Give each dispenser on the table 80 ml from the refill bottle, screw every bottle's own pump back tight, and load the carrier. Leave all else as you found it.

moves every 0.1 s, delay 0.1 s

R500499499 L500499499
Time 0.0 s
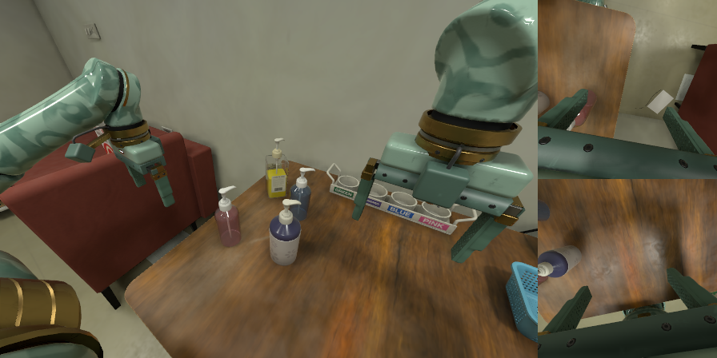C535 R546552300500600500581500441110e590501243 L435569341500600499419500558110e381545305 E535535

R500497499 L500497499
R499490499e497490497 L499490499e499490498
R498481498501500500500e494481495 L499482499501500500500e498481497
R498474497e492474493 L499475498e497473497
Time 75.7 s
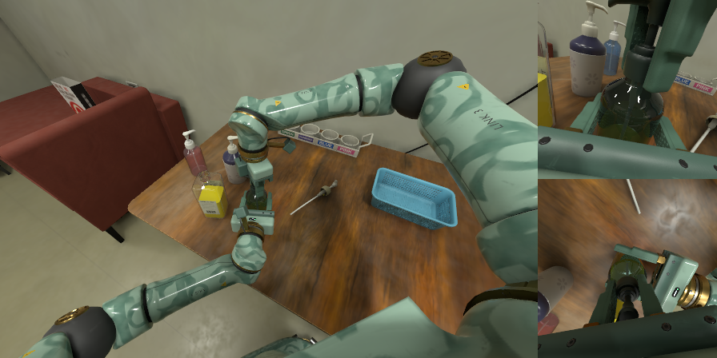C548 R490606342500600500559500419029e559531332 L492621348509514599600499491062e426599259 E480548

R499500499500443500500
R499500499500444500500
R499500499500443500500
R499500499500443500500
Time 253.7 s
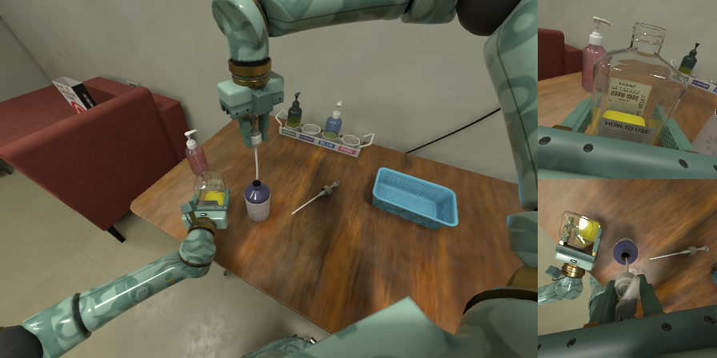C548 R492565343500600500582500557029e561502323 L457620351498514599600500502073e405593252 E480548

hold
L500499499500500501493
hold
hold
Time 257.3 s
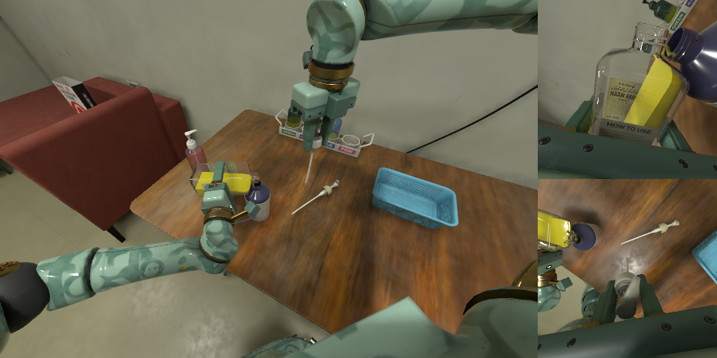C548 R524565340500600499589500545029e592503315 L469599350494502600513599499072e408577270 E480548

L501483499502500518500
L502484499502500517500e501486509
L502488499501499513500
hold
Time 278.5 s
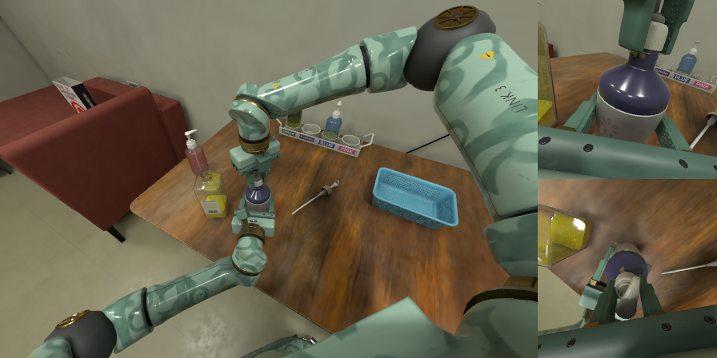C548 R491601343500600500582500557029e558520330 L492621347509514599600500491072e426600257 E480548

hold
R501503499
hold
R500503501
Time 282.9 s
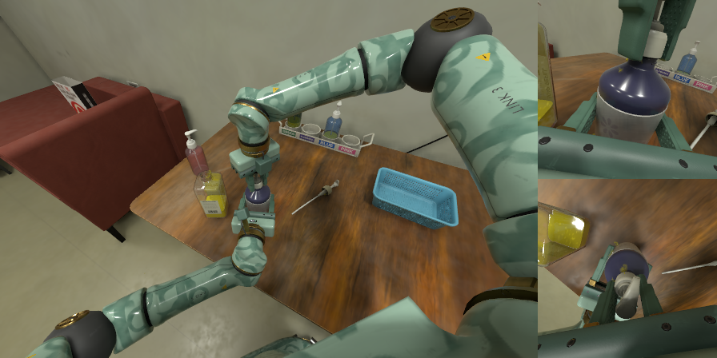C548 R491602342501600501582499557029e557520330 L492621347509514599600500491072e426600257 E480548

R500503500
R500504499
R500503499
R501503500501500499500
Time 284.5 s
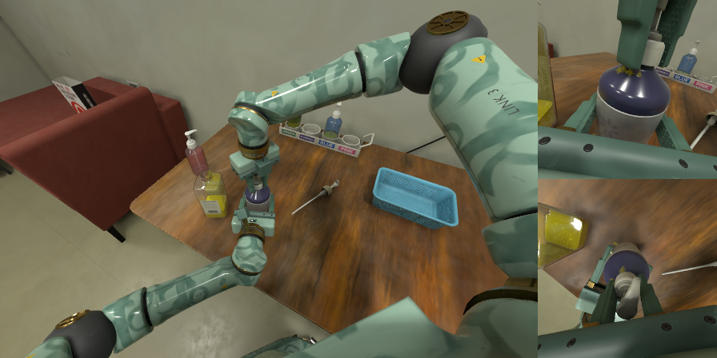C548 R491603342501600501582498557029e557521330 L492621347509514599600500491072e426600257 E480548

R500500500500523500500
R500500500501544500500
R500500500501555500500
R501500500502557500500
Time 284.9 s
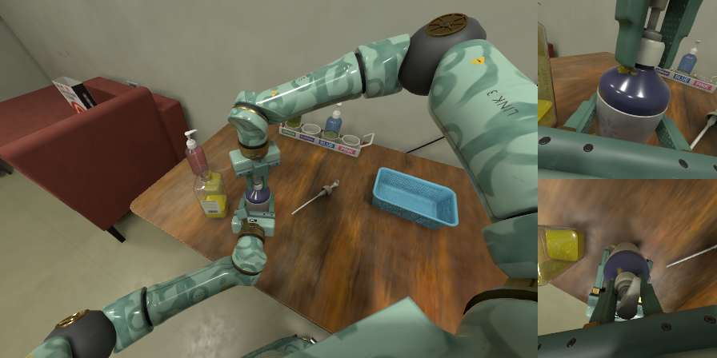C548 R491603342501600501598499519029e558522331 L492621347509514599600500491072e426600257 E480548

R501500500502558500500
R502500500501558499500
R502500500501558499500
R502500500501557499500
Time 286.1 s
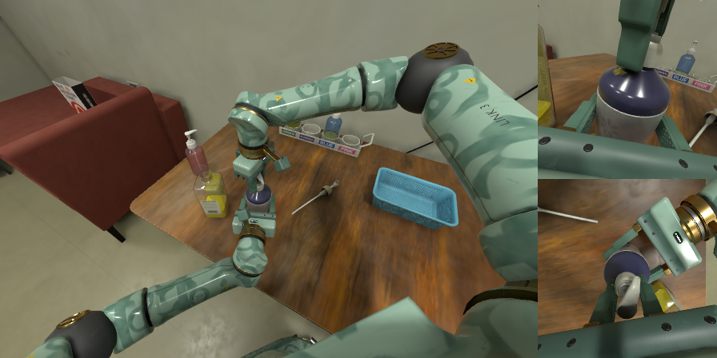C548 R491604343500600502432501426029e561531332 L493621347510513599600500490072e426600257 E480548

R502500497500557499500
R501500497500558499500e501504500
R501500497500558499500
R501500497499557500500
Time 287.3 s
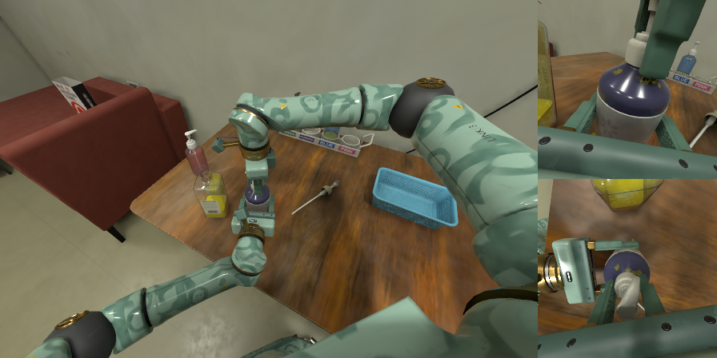C548 R491604342500600502498498600048e563542332 L492622347509514599600499491072e426600257 E480548

hold
hold
hold
hold
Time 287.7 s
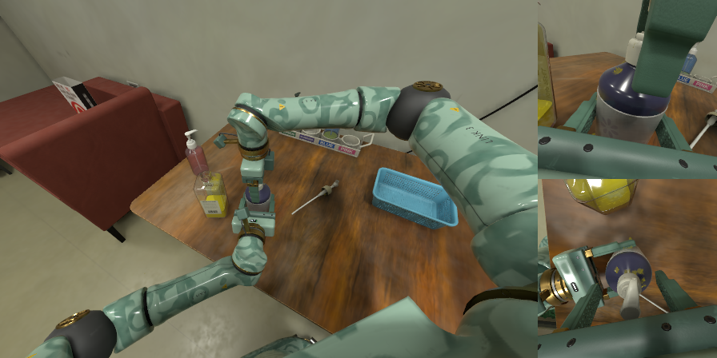C548 R491604342501600501510498599079e562542332 L492622347509514599600500491072e426600257 E480548

hold
R499500501
hold
hold
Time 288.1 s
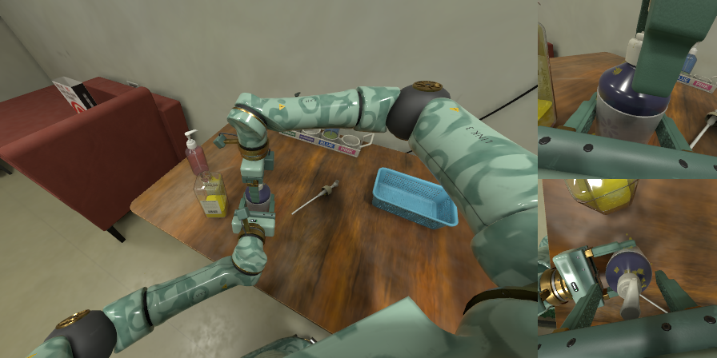C548 R491604342501600501510499600079e562542332 L492622347509514599600500491072e426600258 E480548

hold
R500499499500477500500
R500499499499454500500
R500500500499444500500
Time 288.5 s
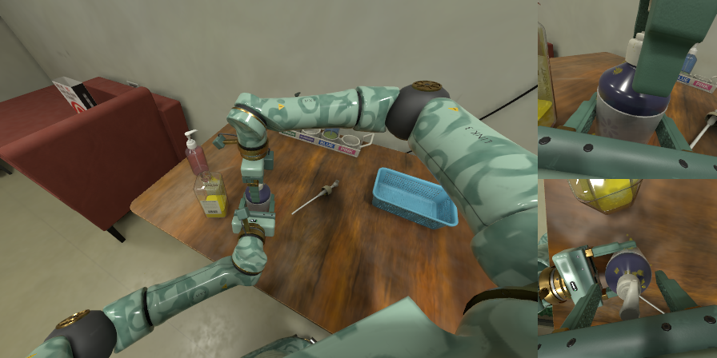C548 R491604342501600501498499600079e562542332 L492622347509514599600500491072e426600257 E480548

R500500500499443500500
R500500500499443499500
R500499500499444499500
R500499500499443500500
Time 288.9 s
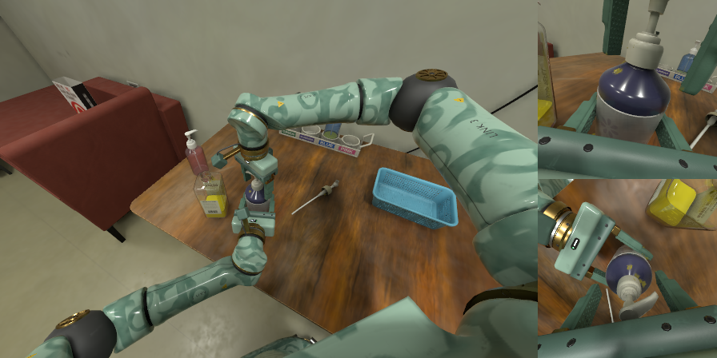C548 R491605342501600501419501559079e561536332 L492622347509514599600500491072e426600257 E480548

R500499500499443500500
R500499499499443500500
R500500499500444500500
R500500500500444500500
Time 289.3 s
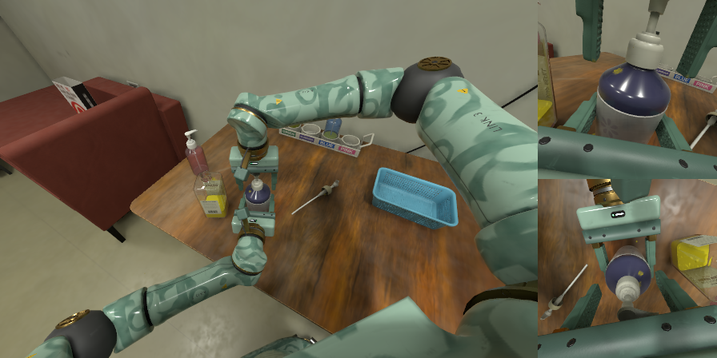C548 R491604342501600501402501481079e561533332 L492622347509514599600500491072e426600257 E480548

R501500500499443499500
R500499500499443499500
R500499500499443500500
R500499499499444500500
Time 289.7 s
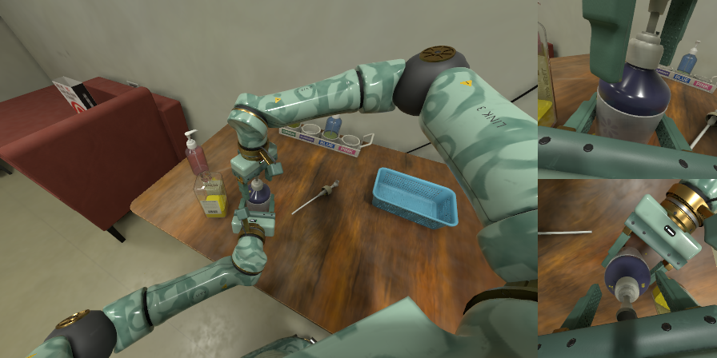C548 R491604342501600501448502415079e560529332 L492622347509514599600500491072e426600257 E480548

R500499499499443500500
R500500500499443499500
R500500500499443499500
R500499500499443500500
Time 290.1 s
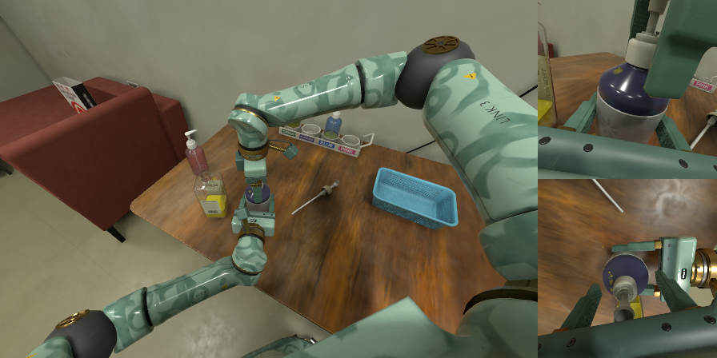C548 R491604342501600501527501404079e558527331 L492622347509514599600500491072e426600257 E480548

R500499499499443500500
R500500500499444500500
R500500500499443499500
R500499500499443499500
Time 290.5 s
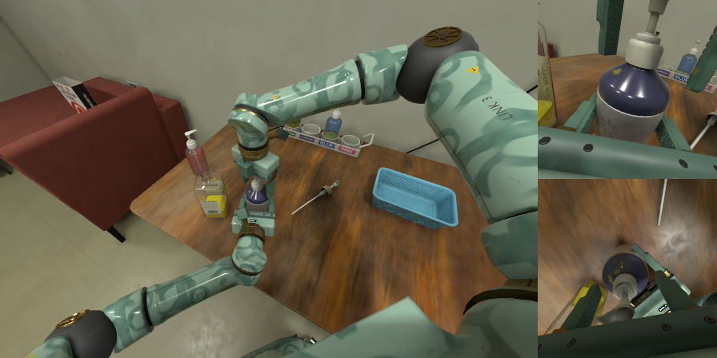C548 R491604342501600501589500454079e558524331 L492622347509514599600500491072e426600258 E480548

R500499500499443499500
R500500499499444500500
R500500500499448500500
R501499500500466500500
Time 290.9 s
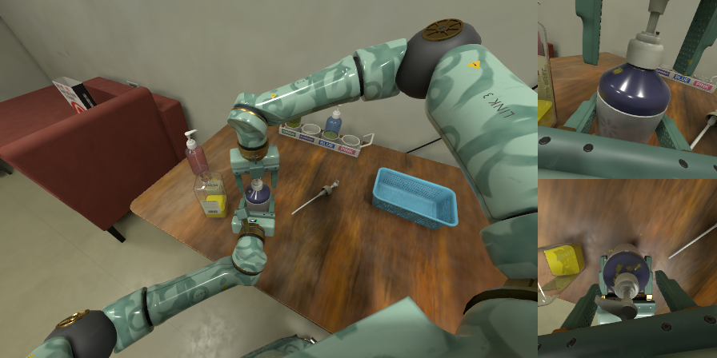C548 R491604342501600501597499525079e557523331 L492622347509514599600500491072e426600257 E480548

hold
R500500499500498500500
R500500499500500500460
R500500500500500500460
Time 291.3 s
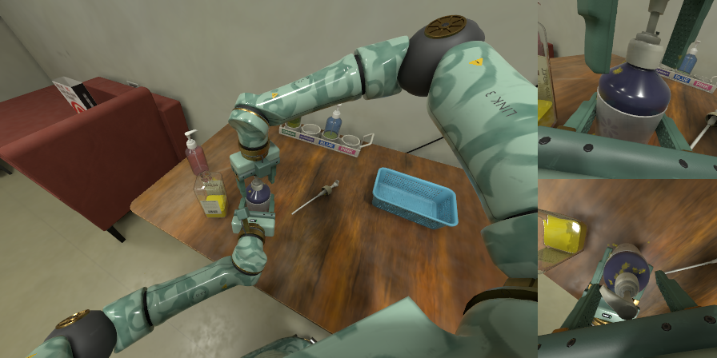C548 R491604342501600502585499553075e557522331 L492622347509514599600500491072e426600258 E480548

R500499500500501500464
hold
hold
hold
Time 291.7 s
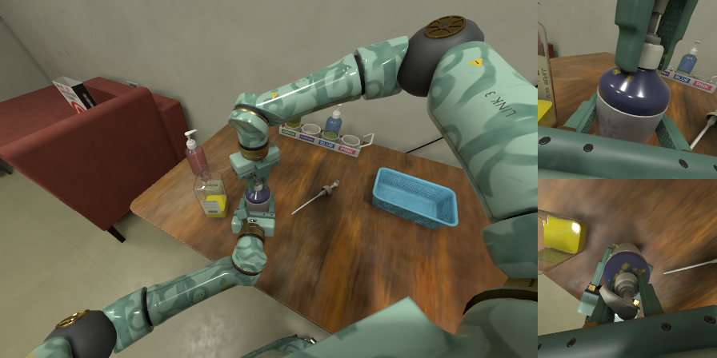C548 R491604342501600502585499552030e557522331 L492622347509514599600500491072e426600257 E480548

R500500500500500500494
hold
hold
R500500499500523500492
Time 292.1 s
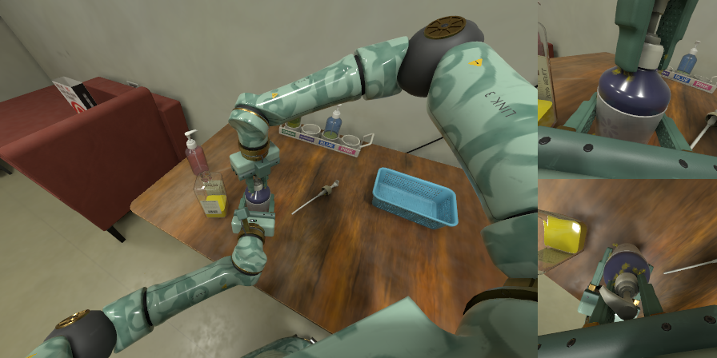C548 R491604343501600501585499552030e557522331 L492622347509514599600500491072e426600258 E480548

R500500499501546500500
R500500500501557500500
R501500500501558499500e499500500
R501500500501558499500
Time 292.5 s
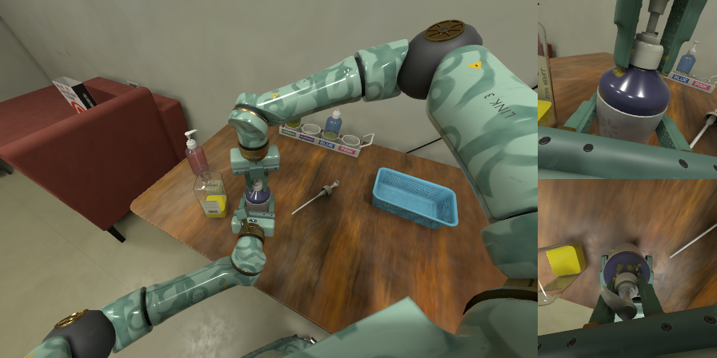C548 R491604342500600501600500492030e558524331 L492622347510514599600499490072e426600258 E480548

R501500500501558499500
R502500500501558499500
R502501500501558499500
R502501499500559499500
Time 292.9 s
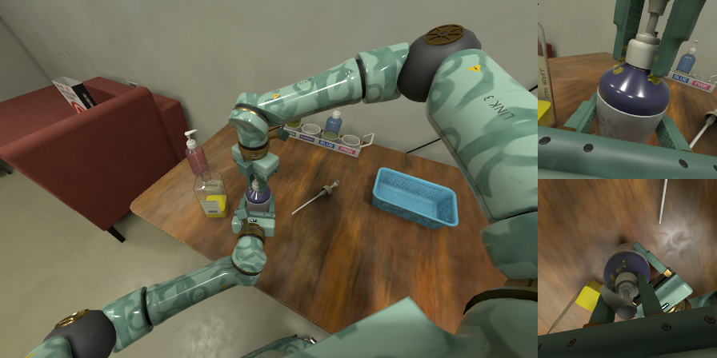C548 R491604342499600502562502421029e559525331 L493621347510514599600500490072e426600258 E480548

R502501499500558499500
R502501499500558499500
R502501498500558499500
R502501498500559499500
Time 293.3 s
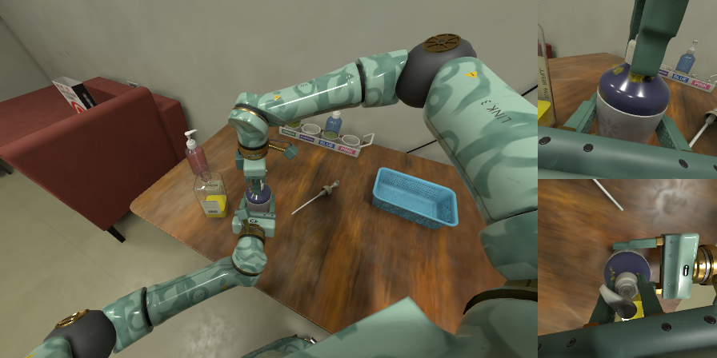C548 R491604343500600502494502400030e559527331 L493621347510513599599500490072e426600258 E480548

R502501498500558499500 L498500501
R501502498500558500500
R501502498500558500500
R501502498500559500500
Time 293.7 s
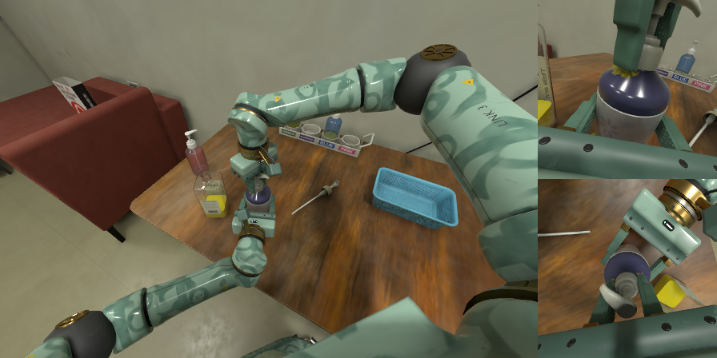C548 R491604343501600502422502437030e560530332 L493621347510514599599500490072e426600257 E480548

R501502498500557500500
R501502498500550500500
R501502498500542500500
R500502498500538499500
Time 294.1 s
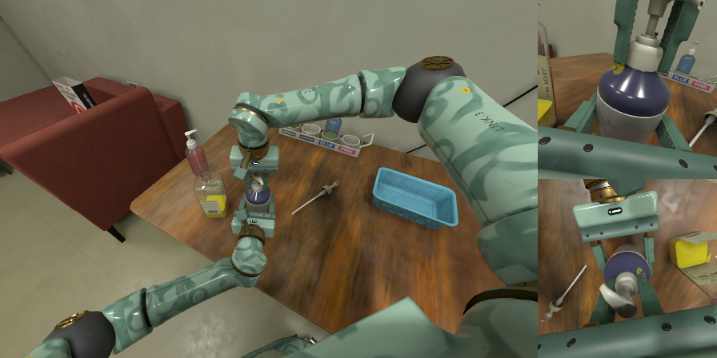C548 R491604343500600502401500511029e561534332 L493621347510513599599499490072e426600257 E480548

R500502498500537499500
R500502498500537499500
R500502498500535499500
R500502498499524499500
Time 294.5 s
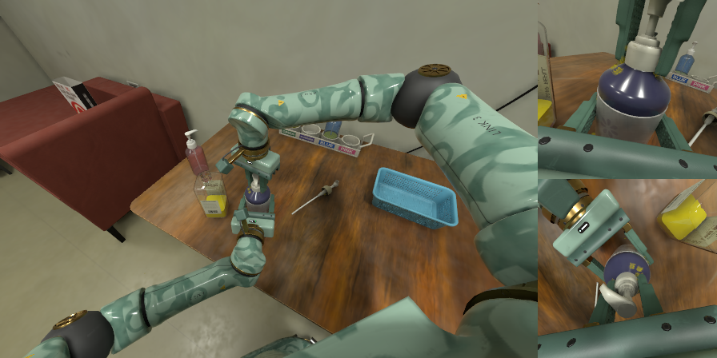C548 R491604343500600502423499564030e562537332 L492621347511514598599499489072e425600258 E480548

hold
R500503499499505499500
hold
hold
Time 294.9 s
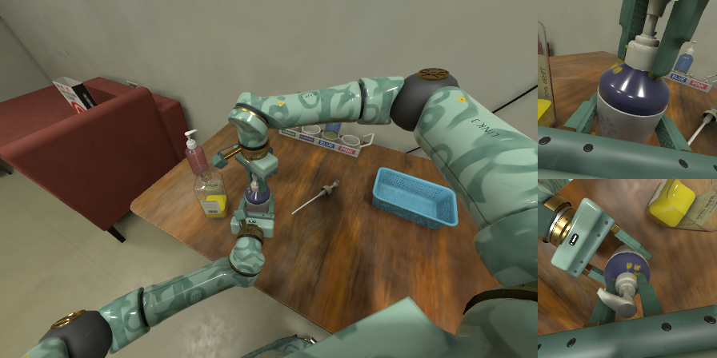C548 R491604343500600502432499573029e562538332 L492621347512514598599498489071e425600258 E480548

hold
hold
hold
hold
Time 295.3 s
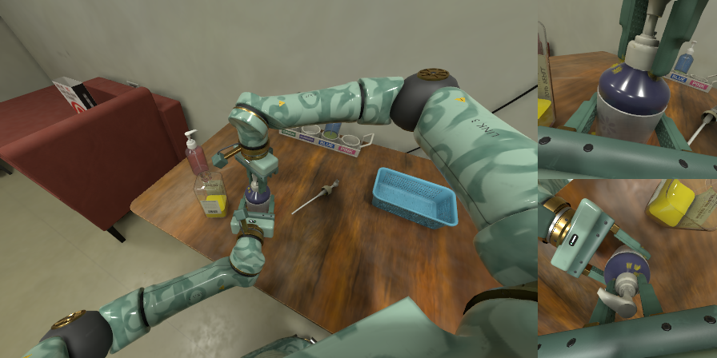C548 R491604343500600502432499573029e562538332 L493621347512514598599498489071e425600258 E480548

hold
R500500500500500500500 L500500500500500500500
hold
hold
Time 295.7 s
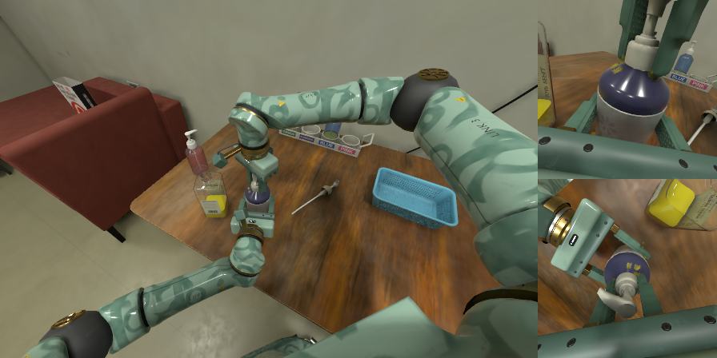C548 R491604343500600502432499573029e562538332 L493621347512514598599498488071e425600257 E480548

hold
hold
hold
hold
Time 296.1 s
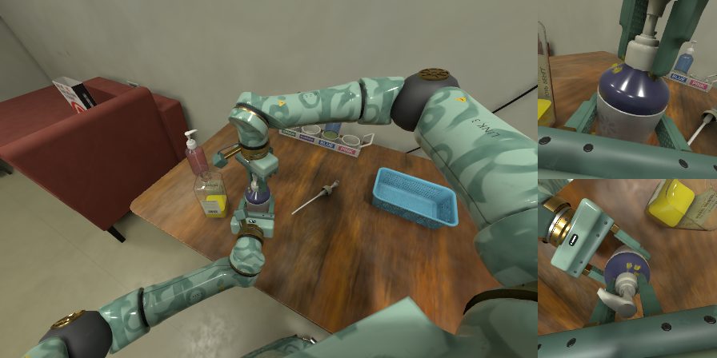C548 R491604343500600502432499573029e562538332 L493621347512514598599498488071e425600257 E480548

hold
hold
R500500500500500500540 L500500500500500500529
R500500500500500500540
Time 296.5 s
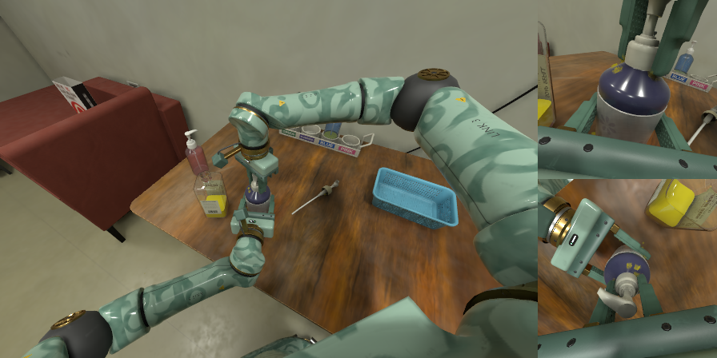C548 R491604343500600502432499573029e562538332 L493621347512514598599498489071e425600257 E480548

R500499500500500500528
hold
R500499499
hold
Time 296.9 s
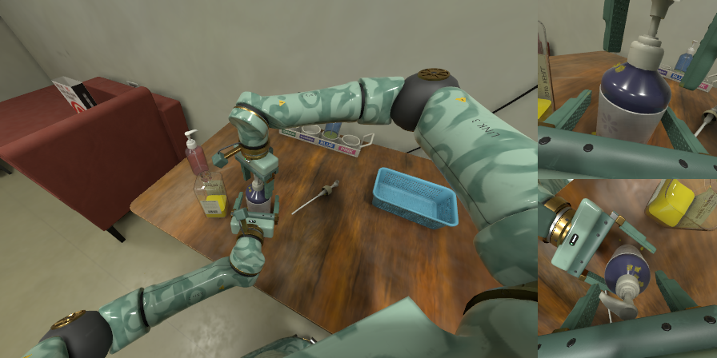C548 R491604343500600501432499573079e562538332 L493622347512514598599498489100e425600257 E480548

L500499499
L499499499500498501500
R500500499 L498498493
R500502499501500499500 L498497481501498501500
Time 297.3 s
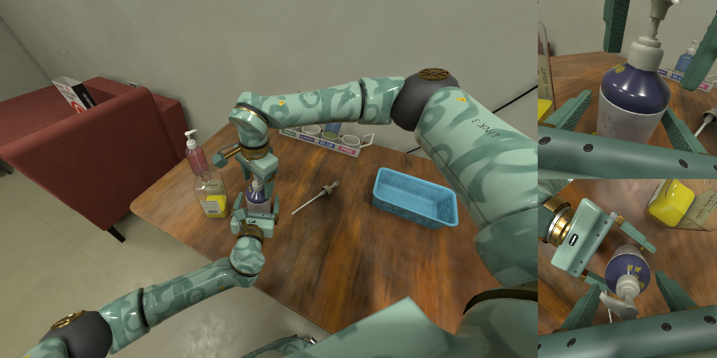C548 R491604343500600501432499573079e562538332 L492621346510515598599499490100e425600256 E480548

R500502498503496496500 L495495469
R501500498507488493500 L490492460
R501499499513479490500 L481489462
R501499500520470487500 L471485472
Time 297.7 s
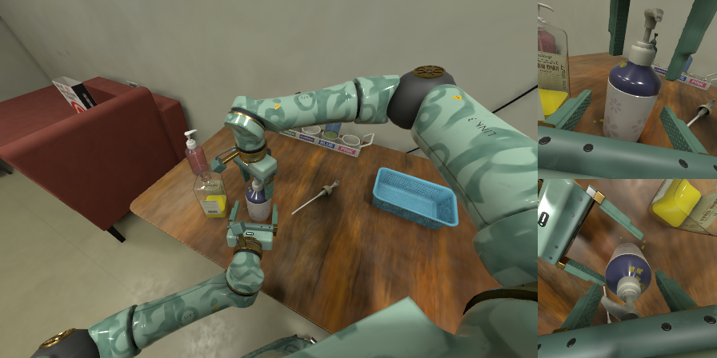C548 R491605342505600507426499568079e560536332 L490619335509514599600500491100e421603250 E480548

R500498501524465487500 L461482484e461488486
R500497501525464489500 L453480494
R500497500522469492500 L450478500
R500498500517477495500 L449477503
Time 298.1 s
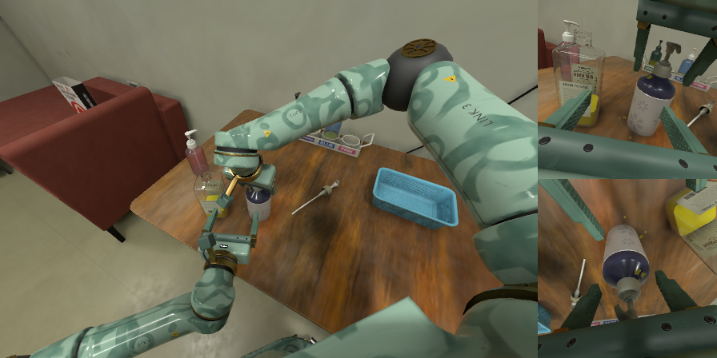C548 R491604343509588546402499520079e551526331 L472612327509514599600500491100e400596241 E480548

R499499500510486498500 L449477504
R499499499 L450477504
R500499499501499500500 L451476504
L451475505
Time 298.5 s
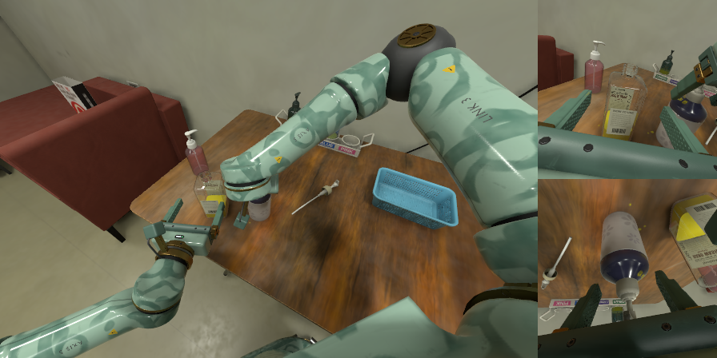C548 R491604343502581558400501503079e550524330 L454603328509514599600500491100e388587237 E480548

L452473506
L453470507e474462485
L454469507
L455469508
